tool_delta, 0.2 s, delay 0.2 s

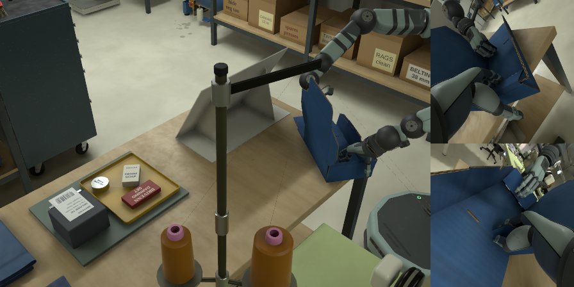R 353 974 1290, 3 100 -4, 18 -5 -98, 0, tips 14 35 103, 18 44 104, 3 44 104, -10 44 101. L 434 944 1089, 1 100 -3, 50 -3 -86, 76, tips 13 4 105, 17 -83 105, 3 -86 106, -11 -85 102. Base. Camera 1808, -1 61 79, 100 1 0

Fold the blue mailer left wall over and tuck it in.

R502495522502502500500t504528484i497483491m501494497r500498499 L534509499496501486501t500500500i500500500m500501499r500503500 B500500500
